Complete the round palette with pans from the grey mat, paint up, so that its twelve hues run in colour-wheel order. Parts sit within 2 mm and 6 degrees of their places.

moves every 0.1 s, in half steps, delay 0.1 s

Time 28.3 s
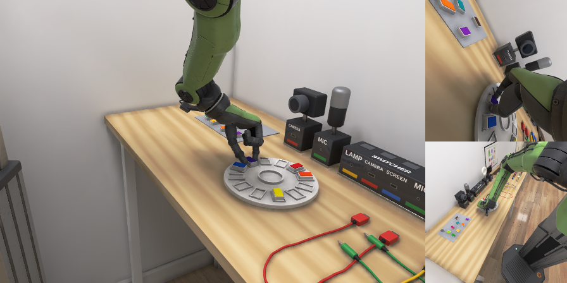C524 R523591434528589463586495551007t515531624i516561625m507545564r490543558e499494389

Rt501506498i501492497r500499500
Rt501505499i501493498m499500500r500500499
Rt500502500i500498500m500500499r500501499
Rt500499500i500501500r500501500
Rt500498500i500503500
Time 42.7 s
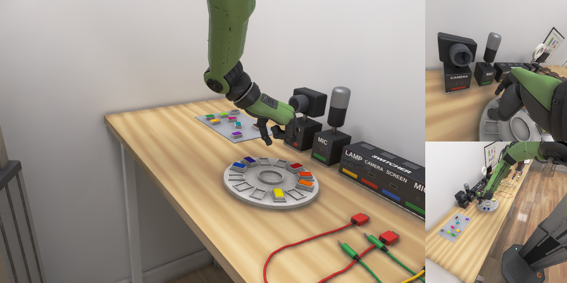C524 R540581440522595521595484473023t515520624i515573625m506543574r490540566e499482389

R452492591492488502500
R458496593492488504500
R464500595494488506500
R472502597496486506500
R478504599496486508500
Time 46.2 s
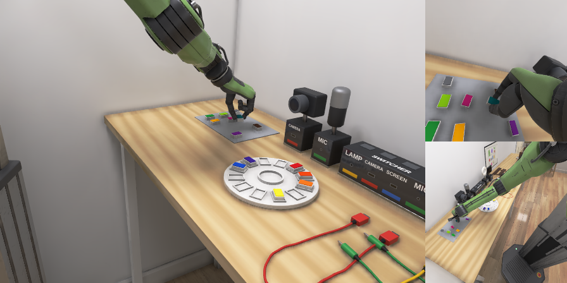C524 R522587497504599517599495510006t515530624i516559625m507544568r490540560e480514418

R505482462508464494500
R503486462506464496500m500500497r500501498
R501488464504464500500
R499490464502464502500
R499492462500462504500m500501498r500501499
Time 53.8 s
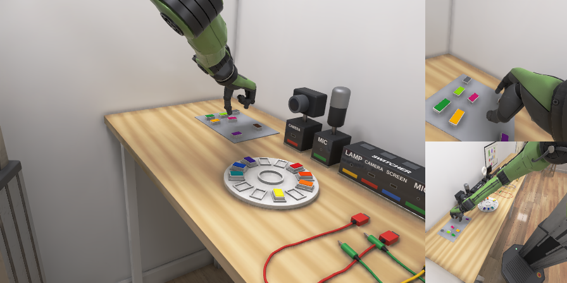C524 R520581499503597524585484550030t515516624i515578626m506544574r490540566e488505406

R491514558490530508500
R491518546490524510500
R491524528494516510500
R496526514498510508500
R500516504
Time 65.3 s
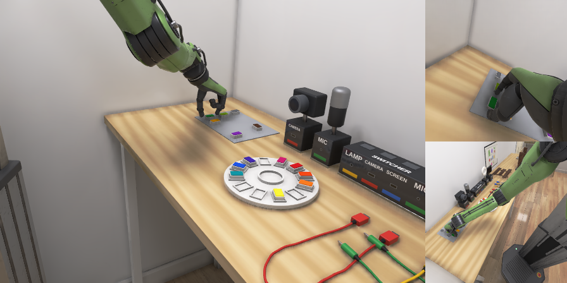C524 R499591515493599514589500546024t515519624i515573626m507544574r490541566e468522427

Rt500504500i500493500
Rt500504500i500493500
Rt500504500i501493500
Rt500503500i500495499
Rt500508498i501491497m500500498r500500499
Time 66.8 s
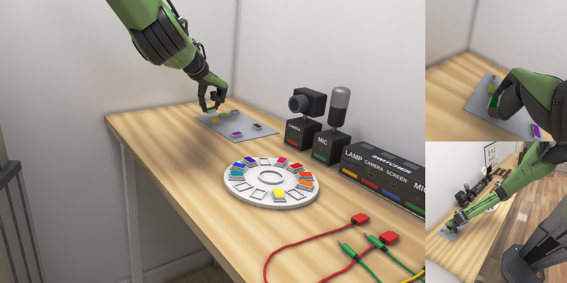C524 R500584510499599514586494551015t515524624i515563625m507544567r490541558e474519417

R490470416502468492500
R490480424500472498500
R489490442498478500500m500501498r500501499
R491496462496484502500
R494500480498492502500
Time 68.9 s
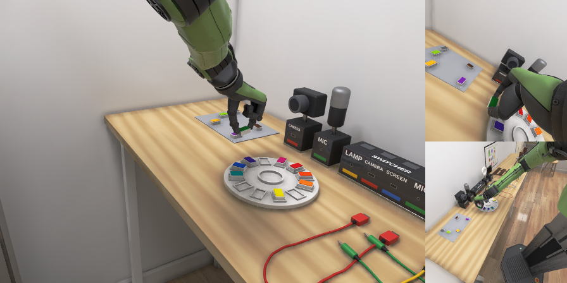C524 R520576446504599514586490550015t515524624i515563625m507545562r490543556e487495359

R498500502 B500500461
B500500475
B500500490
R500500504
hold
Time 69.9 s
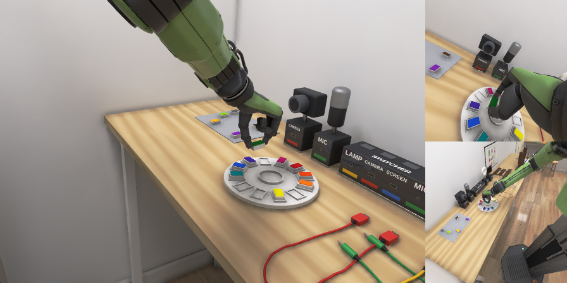C524 R526576424506599513592490537015t515524624i515563625m507545562r490543556e481496346

R483514456498484508500
R479522443498482514500
R474528437498480516500
R473530441498482514500
R479532459500490508500
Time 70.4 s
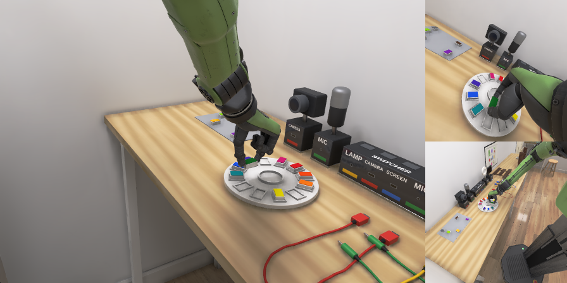C524 R520581410493599511586500551015t515524624i515563625m507545562r490543556e485484341

R486530480502496502500
R492518492
R498506498
hold
hold
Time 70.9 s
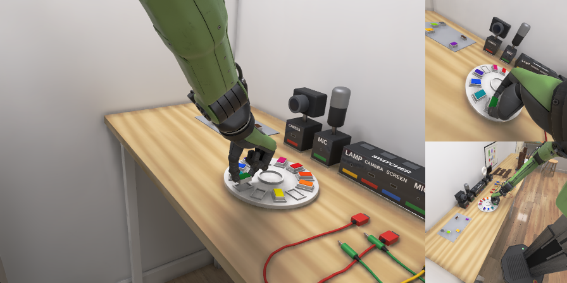C524 R518587406491599512584501554015t515524624i515563625m507545562r490543556e481487339

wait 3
R498498502
hold
R500500500
hold
hold
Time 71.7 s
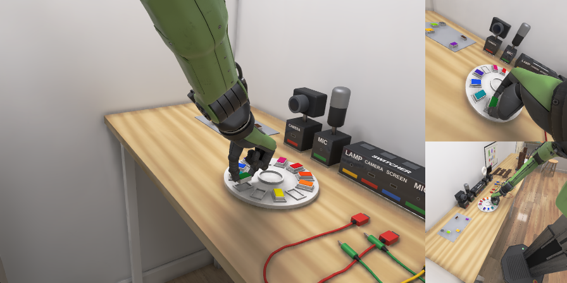C524 R518586406491599512584501554015t515524624i515563625m507545562r490543556e481487339

R500508500502500500500
R500516500502500498500
R498516500
R498512500502500498500
R500508500
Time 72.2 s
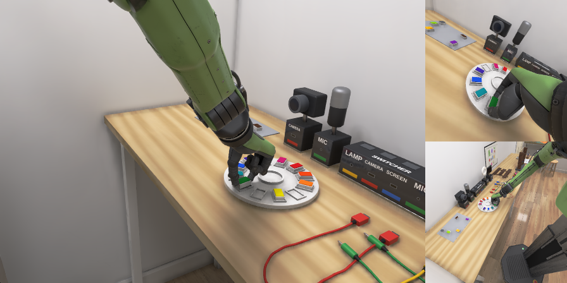C524 R517589406492599513584500554015t515524624i515563625m507545562r490543556e479490338

R500506500
hold
hold
Rt501511497i502490497
Rt500504499i500497499
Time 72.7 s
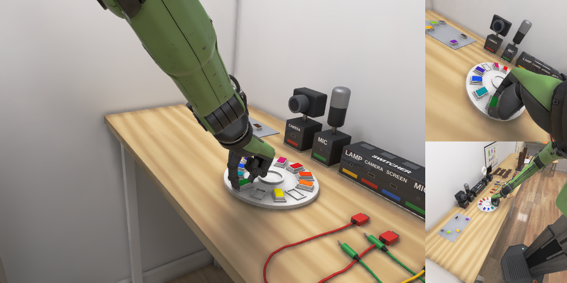C524 R517590406492599514584499554015t515524624i515564625m507545562r490543556e477492339

Rt500499500i500501500
Rt500498500i500502500
Rt500497500i500503500
Rt500496500i500503500
Rt500494500i500509500m500499505r500498504
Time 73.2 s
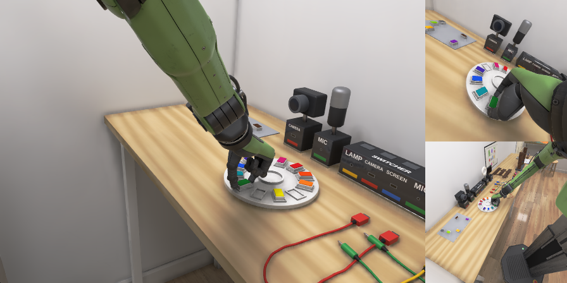C524 R517590406492599513584499554020t515521624i515567626m507545562r490543556e477492339

Rt500497500m500498507r500497506
Rt500499500m499499509r500498508
Rt500501500m499500506
Rm499500504r500500504
Rm500500502
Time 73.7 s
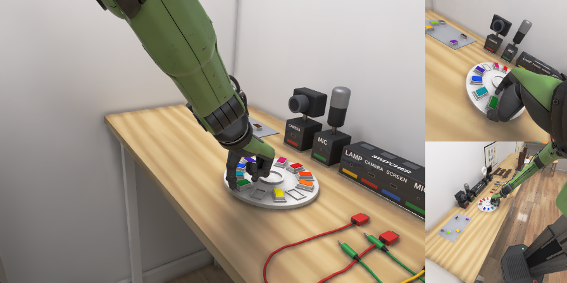C524 R517590406492599514584499554026t515518624i515576626m506543572r490540564e477492339

Rm500500502
Rr500500501
hold
R500496500t500497500i500502500
R504482502498498500500
R508468504494498500500t500498500
R522460511490506496500
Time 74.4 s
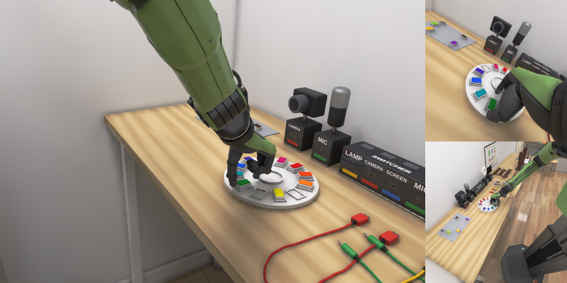C524 R518588406492599512584500555029t515516624i515577626m506543574r490540566e479490339

R534460519488516490500
R536466517486524484500
R532474513484528482500
R524482511484526484500
R518490512484522488500
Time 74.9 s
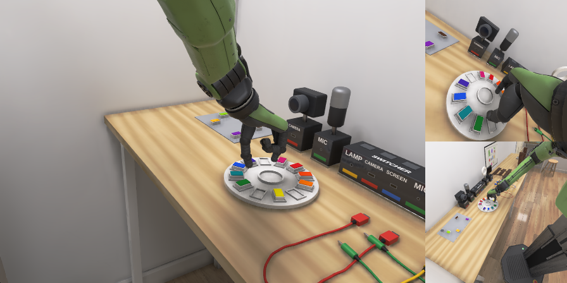C524 R526579409504600502591496540029t515516624i515578626m506543574r490540566e485487342

R514496510488518492500
R510498508492514496500
R506500504494508498500
hold
hold
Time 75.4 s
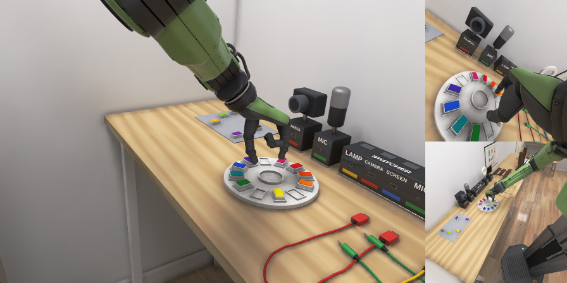C524 R530578411510599490596492526029t515516624i515578626m506543574r490540566e480497346

hold
B500500504
B500500515
B500500531
R500500504 B500500547
R500500506500498500500 B500500558
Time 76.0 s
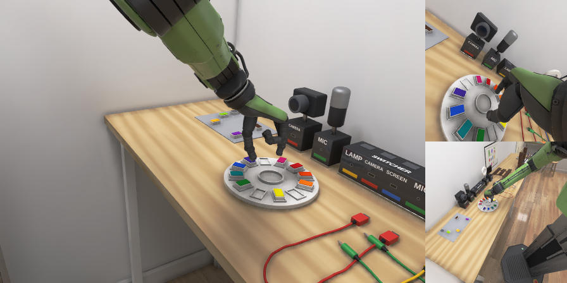C524 R529578417511599491595492531029t515516624i515578626m506543574r490540566e483497350

B500500565
B500500568
R498498500 B500500566
B500500560
B500500550
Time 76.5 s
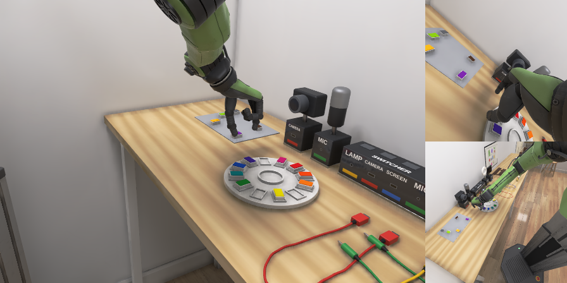C524 R519578453513599494584492554029t515516624i515578626m506543574r490540566e491497376

R500500498 B500500537
B500500522
hold
R502500496
hold
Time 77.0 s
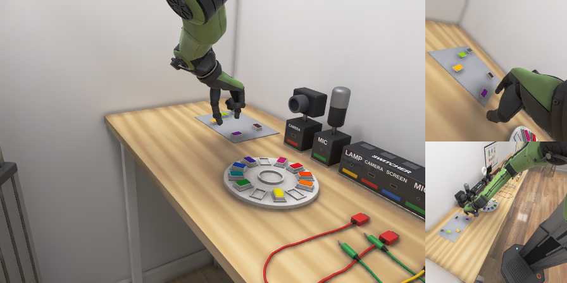C524 R511578469514599496577492563029t515516624i515578626m506543574r490540566e492497389

hold
R500498502500502500500
hold
R498500500
hold
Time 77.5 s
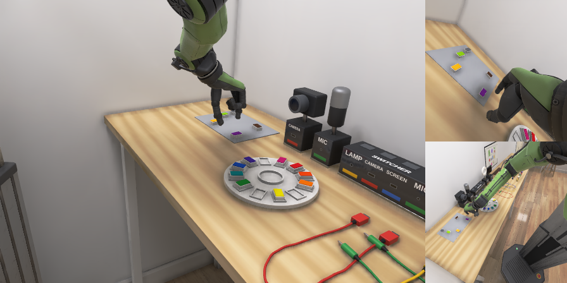C524 R512578468513599496578492563029t515516624i515578626m506543574r490540566e492497389

hold
R508502514500504498500
R519506530500508496500
R527518543500512498500
R531530547500514500500
R521536535500510504500
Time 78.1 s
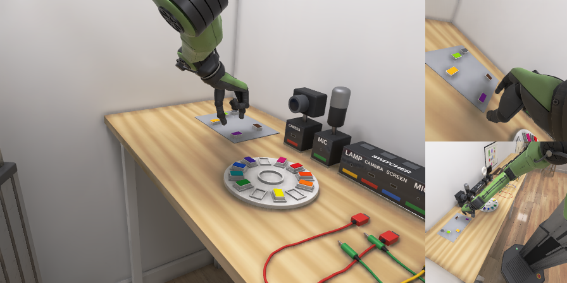C524 R515580474514599495581491558029t515516624i515578626m506543574r490540566e488504394

R510534518500506504500
R504520504
R502504500502500500500
hold
hold
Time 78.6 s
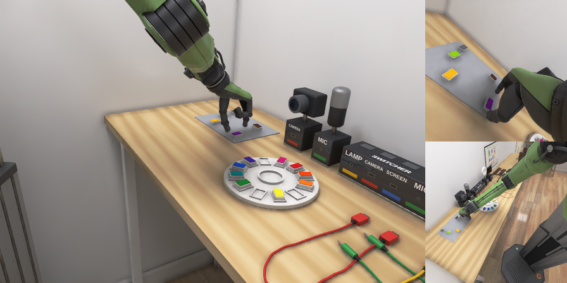C524 R518587479512599494584493554029t515516624i515578626m506543574r490540566e483512400

R500500500
R500506500
R500512500e500512500
R498512500
hold
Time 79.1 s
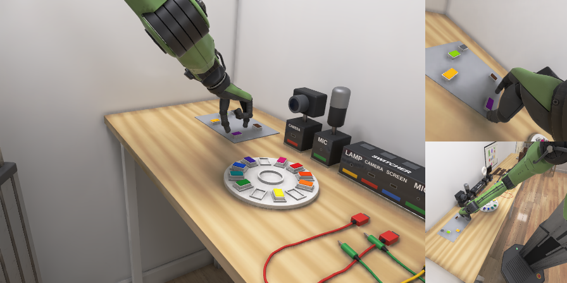C524 R518588479511599494584493554029t515516624i515578626m506543574r490540566e483513400

hold
hold
R500510500500500500500t500503500i500497500
R502520500500500502500t500505500i500495500
R502518500t500505500i500495500
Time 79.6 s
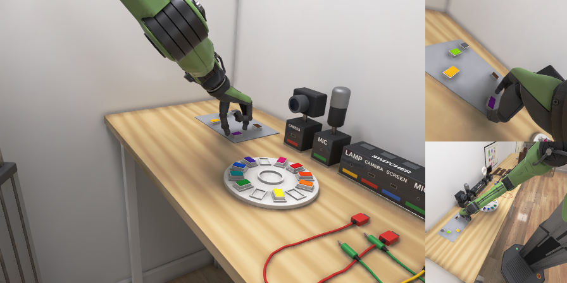C524 R518591479511599494584494554027t515517624i515576626m506543574r490540566e482514400

R500510500t500504500i500494500
R500504500500500500500t500504500i500494500
Ri500494500
Rt500504500i500494500
Rt500504500i500494500
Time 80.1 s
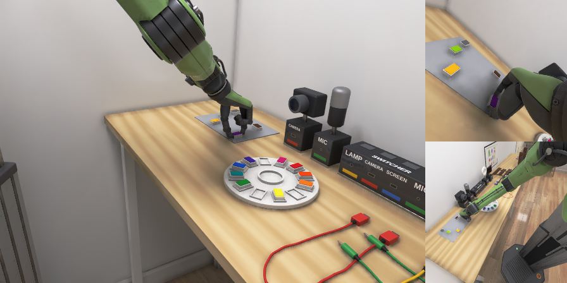C524 R518593479510599494584495554017t515523624i515568626m506543574r490540566e481515401

Rt499500500i500498499
Rt500505499i500493498m500500499r500500499
Rt501510497i501489496m500500497r500500497
Rt502514496i502487496
R500496500t501514497m500500497r500500497
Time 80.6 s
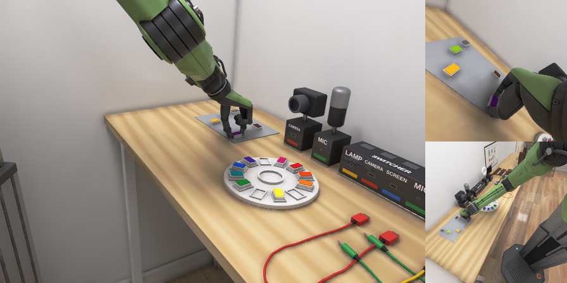C524 R518593479510599494584495554015t515524624i515564625m506543573r490540564e481515401

R500482498500498498500m500500497r500500497
R502468496500494494500i502487497m500500497
R512462486502486492500m500500497r500500497
R519460476504478492500
R519466470506470494500m500500497r500501497
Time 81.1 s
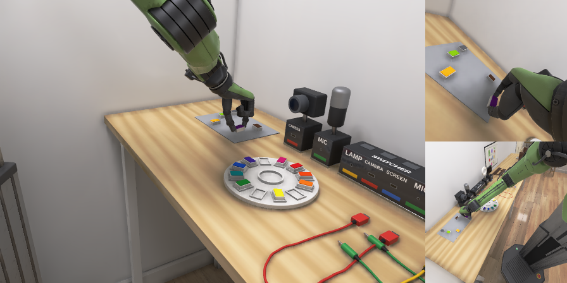C524 R521586477515599496579490560014t515525624i516565626m506544568r490540560e486510398

R517474468504466498500
R513482468502464504500i501487496m500500497r500501498
R509486472500464508500
R507490474498464510500
R507492474496464512500m500501498r500501499
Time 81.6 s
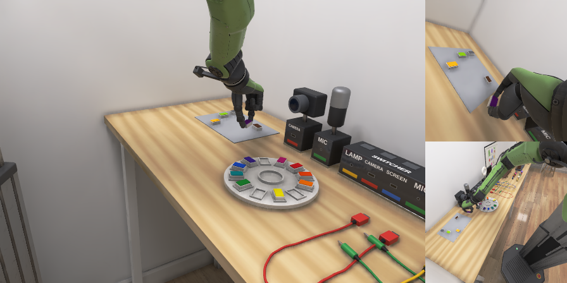C524 R524580469513599503556490582014t515525624i515564625m506544564r490541557e499488391

R511496472494466512500
R515498468494466512500
R521502461494464510500
R523504451494464510500
R524506435496464508500
